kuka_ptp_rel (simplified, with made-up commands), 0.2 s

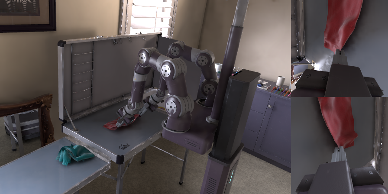R joints -11 24 46 106 -1 -30 -79, 458 -112 843, 54 11 -83, 84 -3 54, 2. L joints -12 24 49 103 0 -29 -78, 462 107 841, 54 -11 -83, -84 -4 -54, 2. Torso joints 709. Base. Camera -389 1166 1580, 51 -78 -37, -81 -58 11

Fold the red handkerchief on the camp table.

R: PTP_REL {A1 -0.57, A2 0.46, A3 4.57, A4 1.58, A5 0.31, A6 -9.49, A7 0.38}
R: GRIP(3.9)
L: PTP_REL {A1 -0.75, A2 0.53, A3 4.19, A4 1.43, A5 0.48, A6 -8.44, A7 0.51}
L: GRIP(5.0)
